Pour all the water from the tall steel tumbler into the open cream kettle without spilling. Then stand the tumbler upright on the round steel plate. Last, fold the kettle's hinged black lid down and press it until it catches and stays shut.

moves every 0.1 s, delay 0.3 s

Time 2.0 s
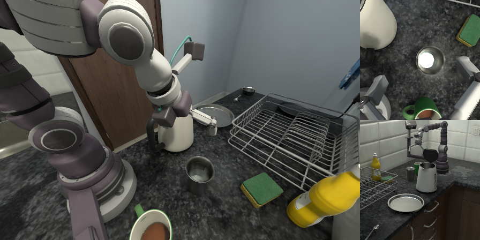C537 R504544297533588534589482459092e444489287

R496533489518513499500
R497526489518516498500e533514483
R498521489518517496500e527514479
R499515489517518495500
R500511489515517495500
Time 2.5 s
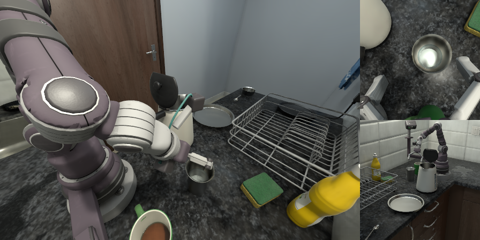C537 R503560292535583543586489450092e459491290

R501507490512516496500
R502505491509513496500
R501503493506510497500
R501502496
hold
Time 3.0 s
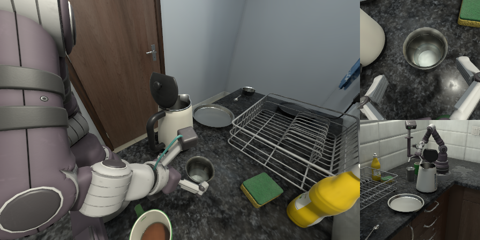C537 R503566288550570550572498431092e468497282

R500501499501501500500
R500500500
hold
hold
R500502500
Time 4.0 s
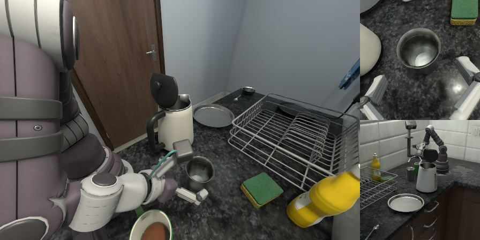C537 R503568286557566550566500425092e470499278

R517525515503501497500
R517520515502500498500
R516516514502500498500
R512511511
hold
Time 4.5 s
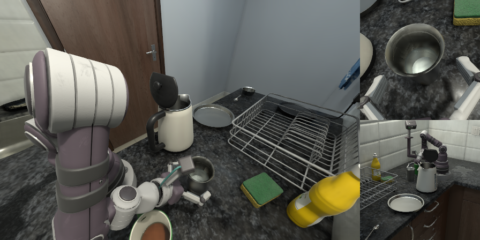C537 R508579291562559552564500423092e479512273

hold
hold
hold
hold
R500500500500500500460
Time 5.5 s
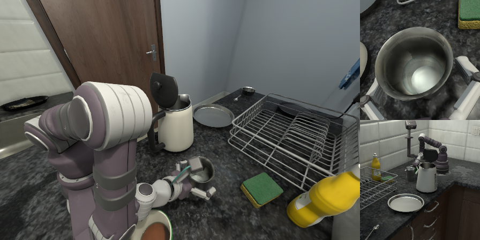C537 R512583294563557553564501423088e483517274

R500500500500500500490
R500500500500500500490
R500494500499499500490
R501484501498498500500
R503471503497494500500
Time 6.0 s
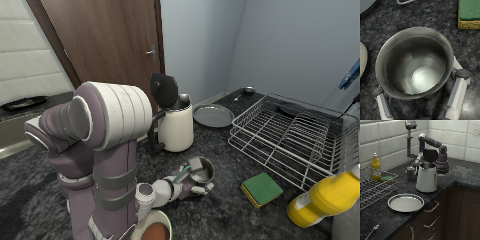C537 R512583294563557553564501423067e483517274

R505460506496488500500
R506455510495483500500e474461516
R507453513494479499500
R507455516493478498500
R507457518492477497500
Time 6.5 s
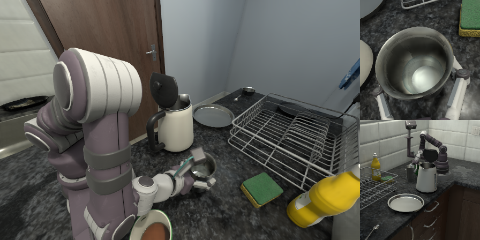C537 R513577295560558554568499426067e480509278

R507460521492477496500
R507462525492477495500
R507465528492478494500
R506467531491478493500
R506470533491478492500
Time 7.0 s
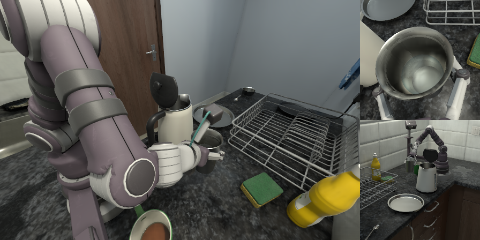C537 R516560301544563564586491449067e471498284

R506473535492478491500
R505476537492478491500
R504479538493478490500
R503481539493479489500
R501484539494479489500
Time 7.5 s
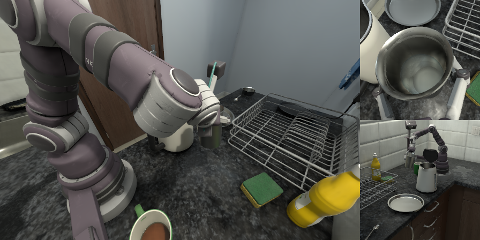C537 R519547313530568567595479478067e468496288

R498487538495479489500
R494489537495479489500
R492491533496481489500
R490493529497483490500
R492495521498487492500
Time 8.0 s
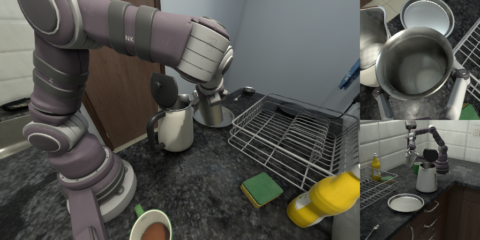C537 R520540328520571568594466509067e470497292

hold
R497498506
hold
hold
hold
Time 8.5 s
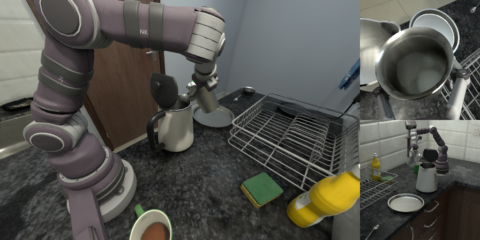C537 R517538338514572568585456529067e470497296

R498500502498496496500
R496501504496491493500
R494501506494487489500
R494501507492485487500
R494501507492484486500
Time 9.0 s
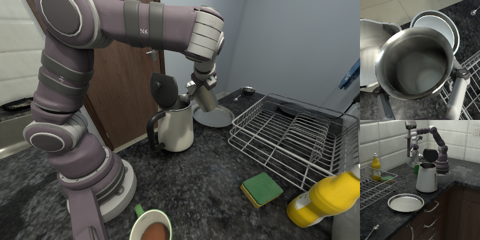C537 R517538339514572568584455531067e470497296

R495501507492485486500
R496501506493486486500
R497500505494488487500
R497500505495488488500
R498501505495489488500
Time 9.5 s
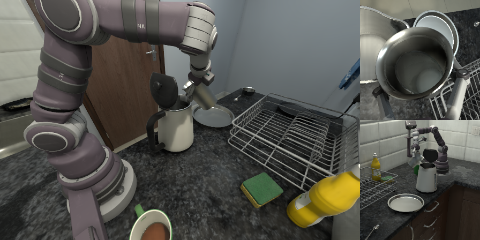C537 R514538341513576563568446550067e468496299

R498503505495489488500
R498504505495489488500
R498504505495488489500
R498503505495488489500
R498502505495488489500
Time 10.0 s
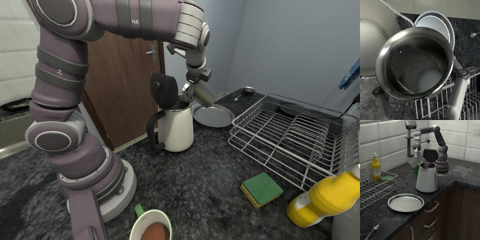C537 R514539343516578560549441564067e465495301

R498500505496488488500
R498498506497489488500
R497496506498489488500
R497493506498489488500
R496492505499488487500
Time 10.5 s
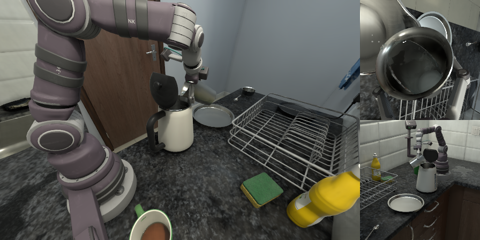C537 R513540345519580557529440574067e463494302

R496490505500488487500
R496489505500488487500
R495488505501489488500
R495489505501489488500
R495489504502489488500
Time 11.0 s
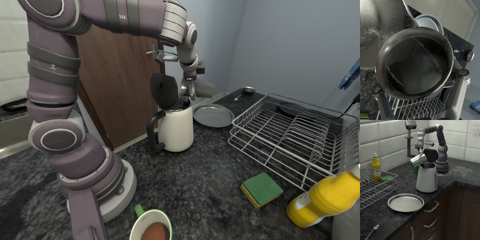C537 R512538348523578559507438578067e460493302

R495490504502489487500
R495490503503489487500
R495491503503490487500
R495491502504491487500
R495490502506493486500
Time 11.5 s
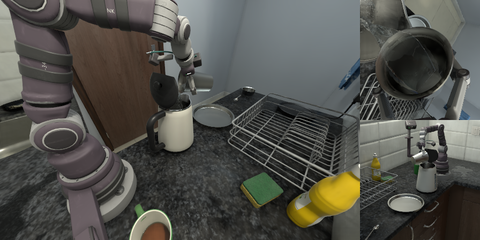C537 R510534349526573563485438577067e457492301

R495488500507496486500
R495485499509498486500
R495481497512502487500
R494477496514504487500
R494473495516507487500
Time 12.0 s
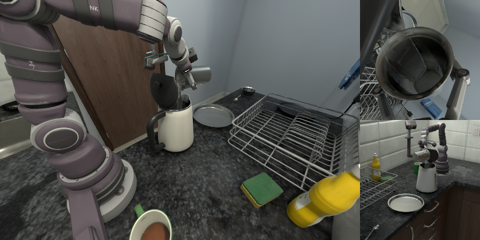C537 R508530350531563571466438571067e453490298

R494471494517509488500
R495472494517509489500
R496476494515508491500
R497483495510505494500
hold
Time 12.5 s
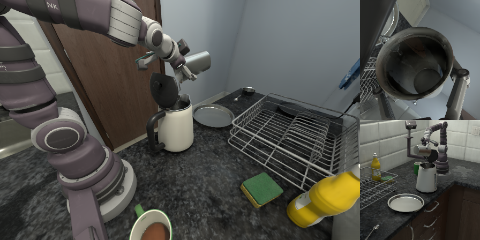C537 R506521349545543578458433561067e445489291

hold
hold
hold
hold
hold
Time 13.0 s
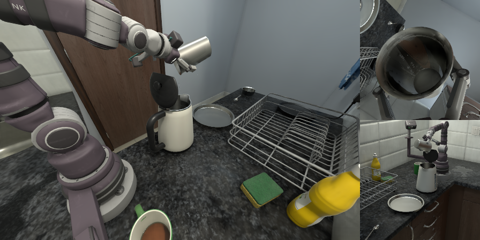C537 R505515347553529579456429555067e441489287

hold
hold
hold
hold
hold
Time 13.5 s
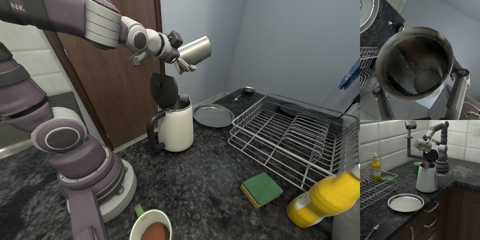C537 R505515347554529579456429555067e441489287

hold
hold
R501500502
R503502504500501501500
R505505508500501503500
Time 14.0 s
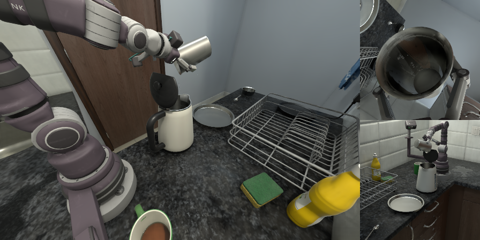C537 R505515347554529579456429555067e441489287

R508508511500502506500
R510512516499502509500
R513516520499502512500
R514521525499503516500
R515526528499503520500
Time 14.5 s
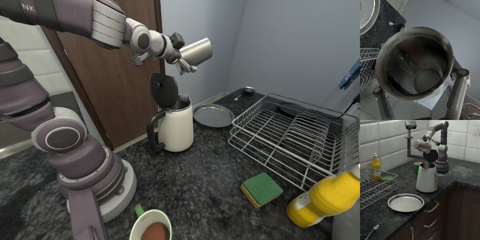C537 R506516349554530579459428556067e442489288

R516530531498504525500e532508528
R516533532498505530500e538512527
R516535531499506534500e542517523
R514535530500507538500e545522520
R512534527501509539500e546527517
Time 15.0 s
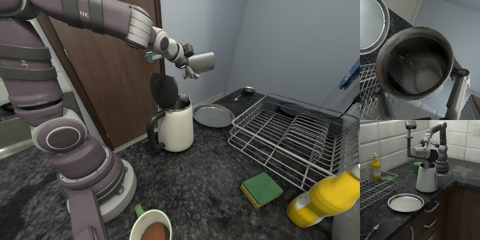C537 R511524359548543577477422558067e451490298

R512531524502510540500e545532514
R512528520503512540500e543536511
R512525517504513540500e540540510
R513523514505515538500e536543509
R514521512506517537500
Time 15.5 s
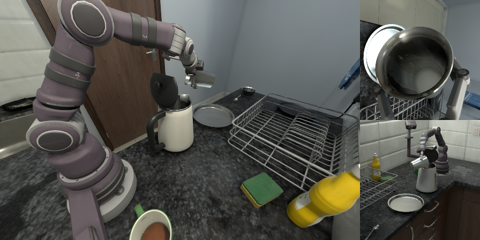C537 R517538370530562573521422558067e468498306

R516520510508519535500
R518519507510521534500
R524520504512525534500
R534524497516533536500
R542526489518539534500
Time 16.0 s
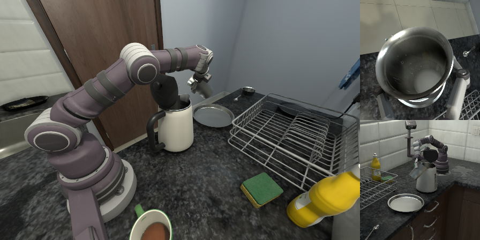C537 R522547376510567573567441545067e482514310

R544526481518539527500
R541522477515534519500
R534518477512528512500
R527514479508521508500
R519511484506515505500
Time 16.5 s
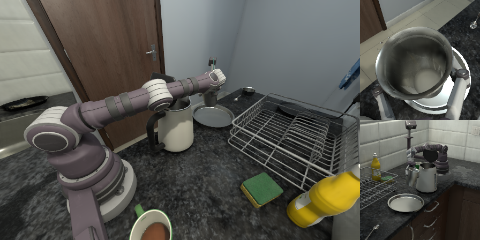C537 R534556375515556582597474500067e487529310

R512507489
R506504494502505501500
hold
R501500499500501500500
hold
